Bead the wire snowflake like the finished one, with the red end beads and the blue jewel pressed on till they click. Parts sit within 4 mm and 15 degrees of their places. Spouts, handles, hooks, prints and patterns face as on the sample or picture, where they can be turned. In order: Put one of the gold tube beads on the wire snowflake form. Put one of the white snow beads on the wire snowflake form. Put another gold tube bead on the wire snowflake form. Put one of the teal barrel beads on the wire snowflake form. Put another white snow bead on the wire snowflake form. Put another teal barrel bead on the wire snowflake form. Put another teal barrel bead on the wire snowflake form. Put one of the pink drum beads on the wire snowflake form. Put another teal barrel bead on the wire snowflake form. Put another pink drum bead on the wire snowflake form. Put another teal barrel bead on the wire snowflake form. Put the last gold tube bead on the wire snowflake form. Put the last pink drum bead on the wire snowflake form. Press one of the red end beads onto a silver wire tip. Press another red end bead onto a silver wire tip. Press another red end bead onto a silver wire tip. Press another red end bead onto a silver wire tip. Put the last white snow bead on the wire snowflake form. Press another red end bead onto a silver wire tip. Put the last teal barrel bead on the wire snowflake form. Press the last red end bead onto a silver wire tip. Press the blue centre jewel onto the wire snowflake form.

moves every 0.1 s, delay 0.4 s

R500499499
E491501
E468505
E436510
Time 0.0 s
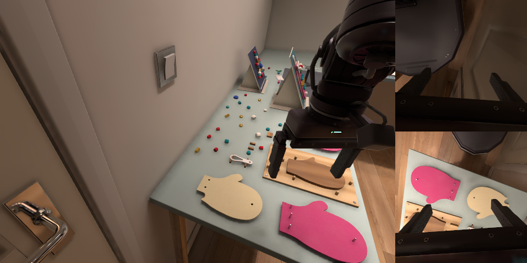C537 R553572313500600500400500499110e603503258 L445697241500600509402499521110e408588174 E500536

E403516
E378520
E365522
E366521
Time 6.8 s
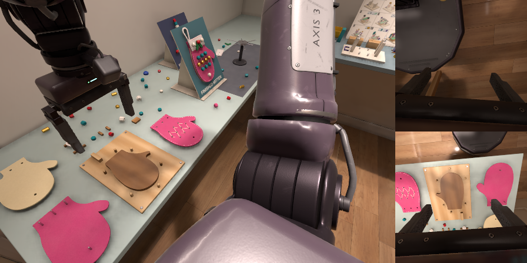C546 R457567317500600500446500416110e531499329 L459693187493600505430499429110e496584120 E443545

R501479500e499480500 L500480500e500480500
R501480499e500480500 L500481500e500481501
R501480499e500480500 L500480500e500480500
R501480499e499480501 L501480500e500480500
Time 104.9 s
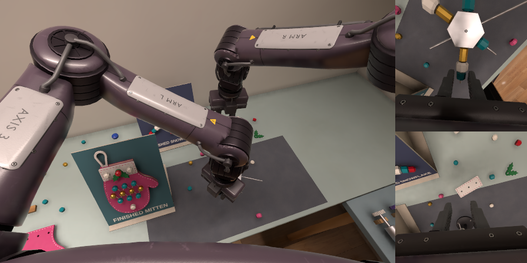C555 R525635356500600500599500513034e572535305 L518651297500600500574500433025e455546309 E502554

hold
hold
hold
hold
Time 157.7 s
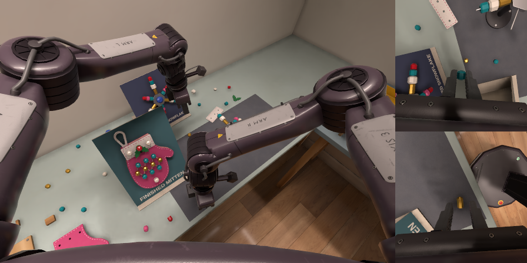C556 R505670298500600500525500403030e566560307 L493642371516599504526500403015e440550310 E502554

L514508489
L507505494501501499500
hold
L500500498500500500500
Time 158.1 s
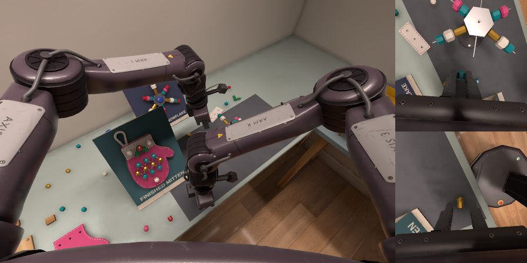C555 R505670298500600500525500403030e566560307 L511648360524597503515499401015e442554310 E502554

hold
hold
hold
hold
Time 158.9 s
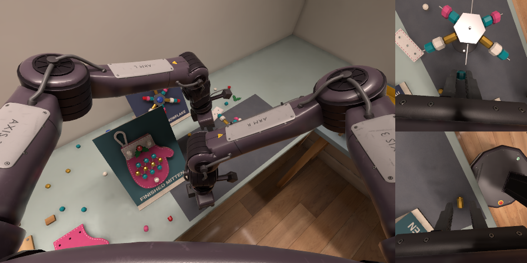C556 R505670298500600500525500403030e566560307 L514651358526597503513500401015e443556310 E502554

hold
hold
hold
hold
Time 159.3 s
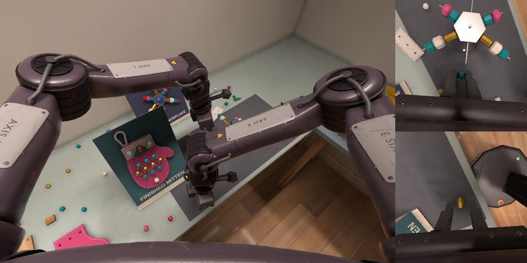C556 R505670298500600500525500403030e566560307 L514650358526597503513500401015e443556310 E502554

hold
hold
hold
hold
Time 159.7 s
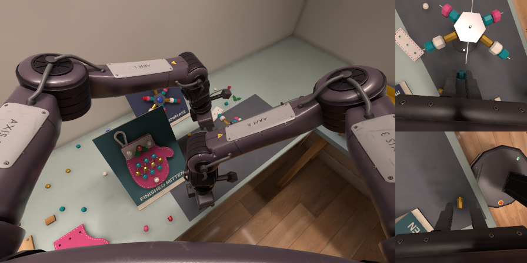C556 R505670298500600500525500403030e566560307 L514651358526597503513500401015e443556310 E502554

hold
hold
hold
hold
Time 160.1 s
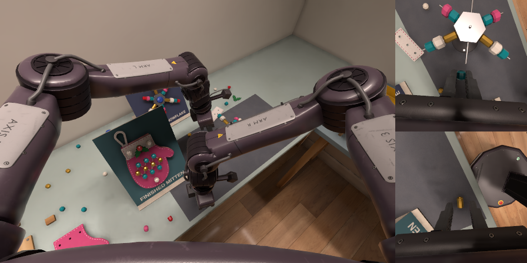C556 R505670298500600500525500403030e566560307 L514651358526597503513500401015e443556310 E502554

R499504499 L503499496500501500500
R498509500 L506499494
R498512500500500501500 L507499495
R498513500 L507500497
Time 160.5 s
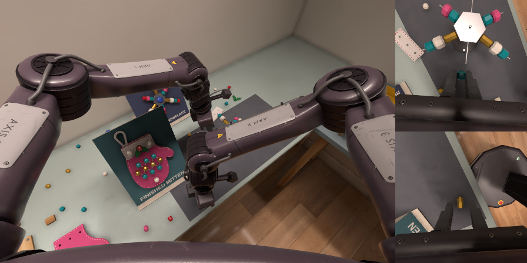C556 R505670298500600500525500403030e566560307 L514651358526597503513500401015e443556310 E502554

R500511499 L506500499
R500506499 L505499499
R500502499 L506499500
R500500499501500500470 L508499500
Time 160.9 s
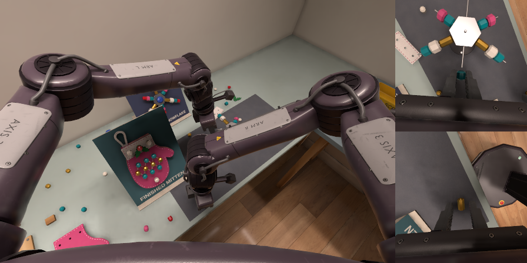C555 R505674299500600500525500403030e565562306 L516650356526597503512500401015e444556310 E502554

R500500499 L511499500
R500500498500500500500 L513499500
L513499500
R500499499 L511499500
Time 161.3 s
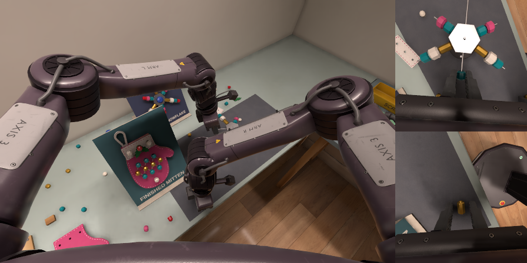C556 R505676299500600500525500403030e565564306 L519651357526597503512499401015e447557310 E502554

L508499499
L504499499500500500510
L502499499
hold
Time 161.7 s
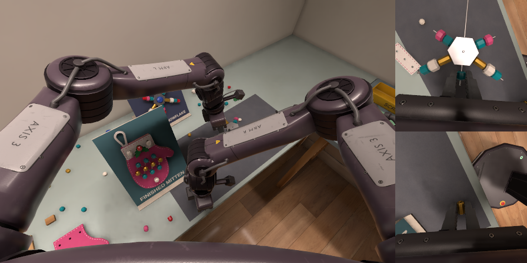C556 R504677298500600500525500403012e565565306 L525651357526597503512500401015e453557309 E502554

hold
hold
hold
hold
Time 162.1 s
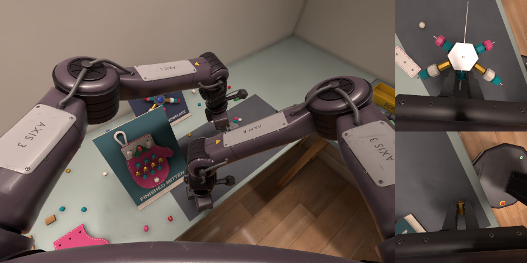C556 R504677299500600500525500403012e565564306 L527651358525597503512500401025e456557309 E502554

hold
hold
hold
hold
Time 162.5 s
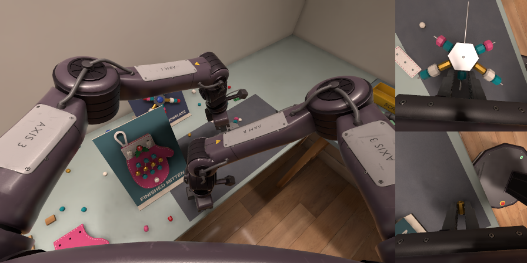C556 R505677299500600500525500403012e565564306 L527651358525597503512500401025e456557309 E502554

hold
hold
hold
hold
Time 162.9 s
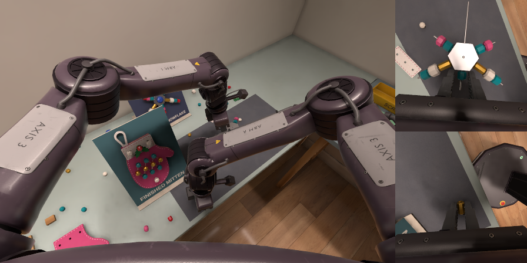C556 R505677299500600500525500403012e565564306 L527651358525597503512500401025e456557309 E502554

hold
hold
hold
hold
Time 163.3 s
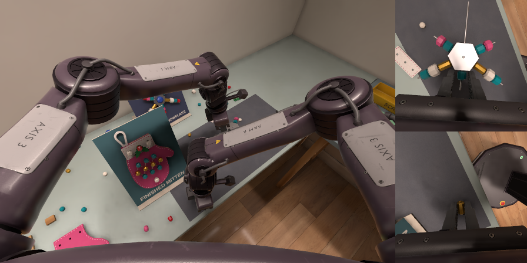C556 R505677299500600500525500403012e565564306 L527651358525597503512500401025e456557309 E502554

hold
hold
hold
hold
